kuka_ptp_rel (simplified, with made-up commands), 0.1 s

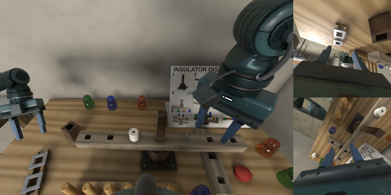R joints 121 48 -93 132 -61 91 -51, 290 -149 291, 0 1 -100, 71 71 1, 48. L joints 92 60 -109 68 115 -108 26, 392 428 126, -57 -22 -79, 34 -94 2, 66. Torso joints 356. Base. Head 0 40. Camera 114 0 533, 77 0 -64, 0 -100 0

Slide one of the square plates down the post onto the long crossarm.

R: PTP_REL {A1 0.40, A2 3.48, A3 0.84, A4 -2.42, A5 0.03, A6 3.44, A7 -4.75}
L: PTP_REL {A1 -2.48, A2 -1.31, A3 -0.12, A4 -3.20, A5 0.22, A6 0.11, A7 -2.00}
